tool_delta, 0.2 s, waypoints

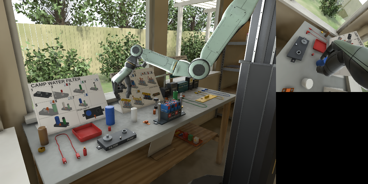R -87 299 921, 9 99 5, -90 10 -42, 17, tips 20 31 148, 20 82 150, 8 52 90, -14 49 80. Base. Camera 481, 0 28 96, 100 1 0

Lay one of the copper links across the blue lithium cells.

R511497508498506528501t500500500i500500500m500500500r500500500 B500500500
